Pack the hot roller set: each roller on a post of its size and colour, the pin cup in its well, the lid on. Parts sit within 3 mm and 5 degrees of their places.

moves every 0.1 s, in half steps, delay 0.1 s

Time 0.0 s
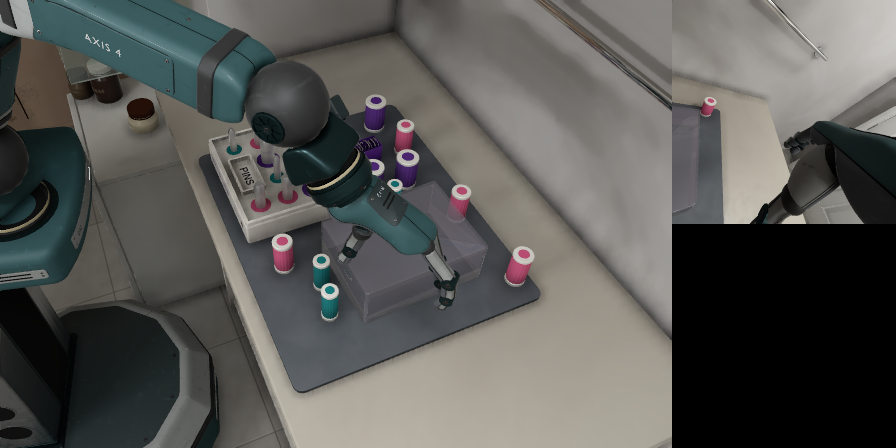C549 R520635352500600500591500458096t515488623i521606624m504606625e412576397

hold
B495500500
B482500500
B470500500
B468500500
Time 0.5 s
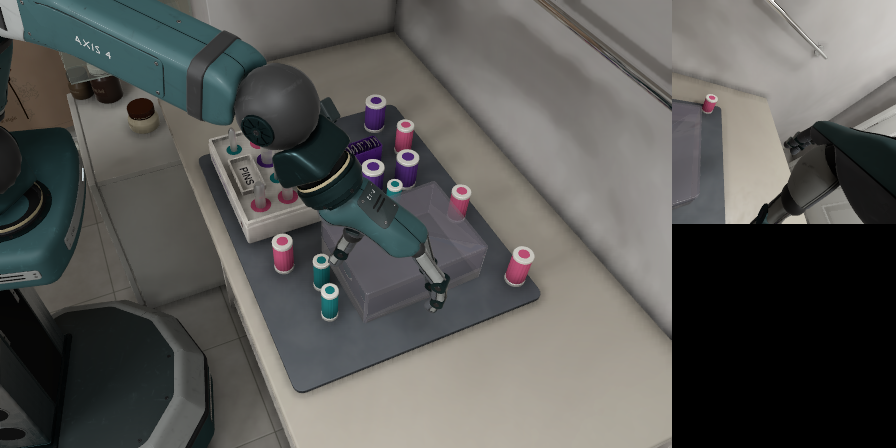C549 R515636351500600500591500458096t515488623i521606624m504606625e409576397

B478500500
hold
hold
hold
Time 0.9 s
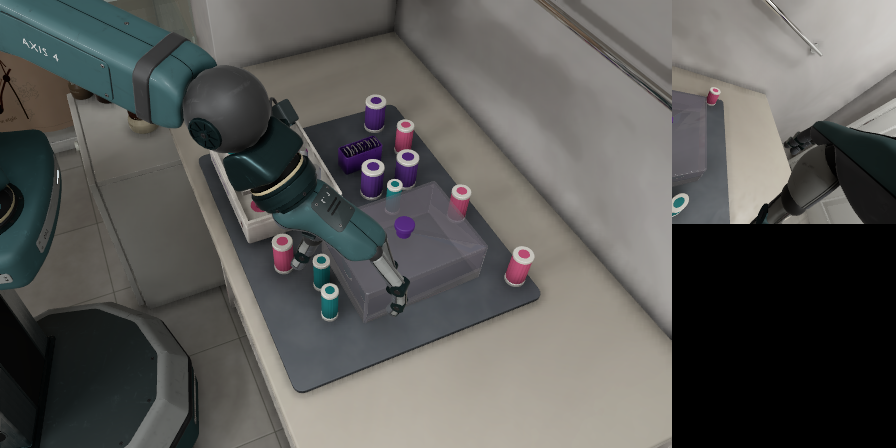C549 R507635350500600500591500458096t515488623i521606624m504606625e399576395

hold
hold
hold
hold
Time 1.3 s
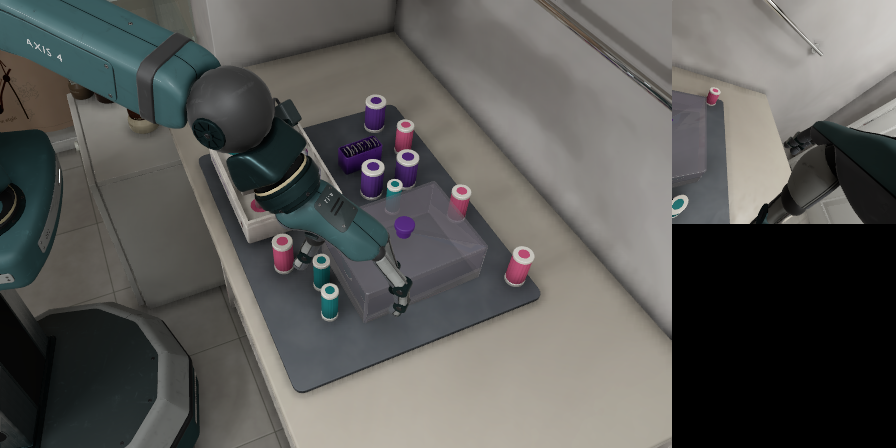C549 R507635350500600500591500458096t515488623i521606624m504606625e399576395

Ri499500500m500495500
Ri497500500m500471496
Ri495500500m501447477
Ri495500500m502448460
Rm502469456
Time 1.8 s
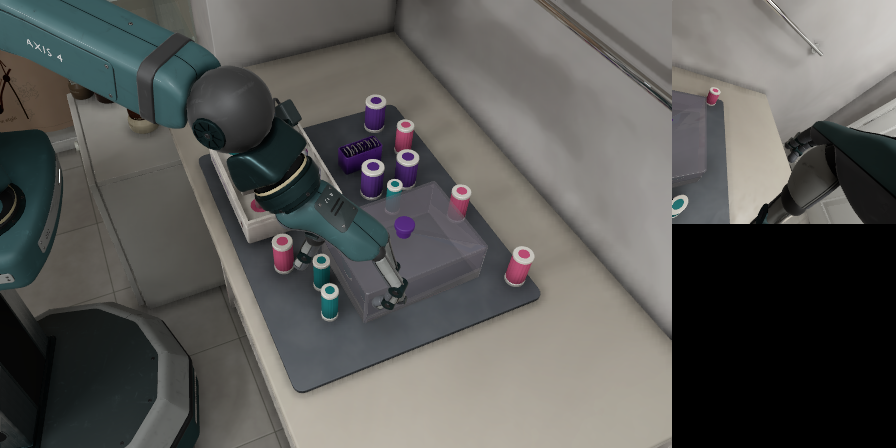C549 R507635350500600500591500458081t515488623i517605624m505563612e399576395

Rm501489471
hold
Rm500499496
hold
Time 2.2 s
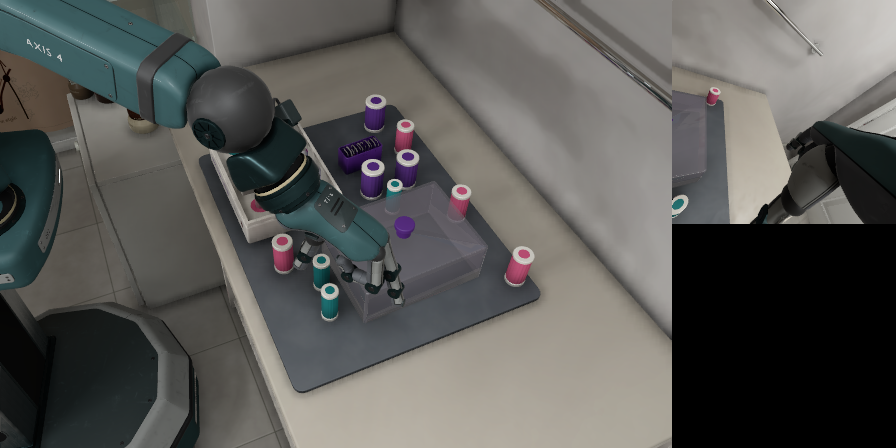C549 R507635350500600500591500458072t515488623i515605624m506544575e399576395

hold
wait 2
R494516520500498500500t500508502i500486502
R488534543500494500500t500512502i500483502
R483546560500490500500t500512501i500485501
